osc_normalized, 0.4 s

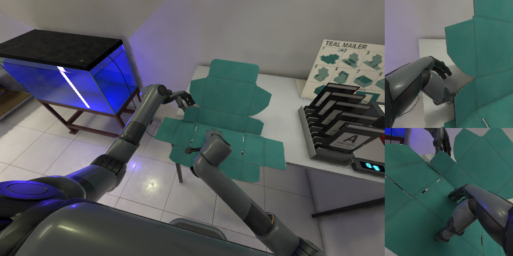R 466 20 794, 7 -1 -100, 99 8 7, 96, tips 18 -9 122, 29 106 123, 6 107 124, -18 107 121. L 667 159 819, -6 -69 -72, -100 9 0, 51, tips 17 -16 124, 27 -82 125, 6 -84 124, -16 -84 121. Base. Camera 120 17 1369, 59 14 -79, 23 -97 0

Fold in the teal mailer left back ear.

[0.000, 0.000, 0.000, 0.000, 0.000, 0.000, -0.74, 0.000, 0.000, 0.000, 0.000, 0.000, 0.000, 0.000, 0.000, 0.000, 0.000, 0.000, 0.000, -0.210, -0.244, 0.147, -0.209, 0.043, -0.337, -0.21, -0.002, 0.038, 0.001, -0.001, 0.000, 0.000, 0.000, 0.004, 0.000, 0.002, 0.010, 0.000, 0.000, 0.000, 0.000]
